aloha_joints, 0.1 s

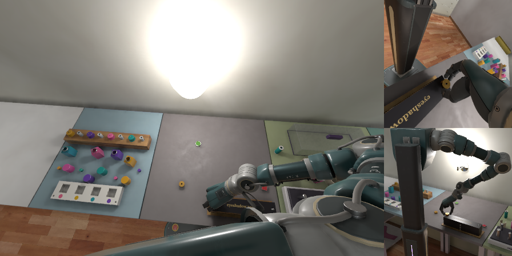R joints 42 64 -109 119 -112 24 126, 179 -126 90, -1 0 -100, -24 97 0, 29, tips 14 25 124, 24 69 125, 7 70 125, -10 43 56, -22 41 51. Torso joints 896. Base. Camera 119 -17 823, 52 -9 -85, -17 -99 0
[0.733, 1.118, -1.909, 2.072, -1.952, 0.420, 2.194, 0.30, 0.014, 0.025, 0.124, 0.024, 0.069, 0.125, 0.007, 0.070, 0.125, -0.010, 0.043, 0.056, -0.022, 0.041, 0.051, 0.896, 0.000, 0.000, 0.000]

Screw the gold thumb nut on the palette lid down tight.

[0.799, 1.091, -1.965, 2.060, -1.861, 0.456, 2.069, 0.33, 0.014, 0.023, 0.124, 0.024, 0.069, 0.125, 0.007, 0.070, 0.125, -0.010, 0.039, 0.059, -0.021, 0.038, 0.054, 0.896, 0.000, 0.000, 0.000]
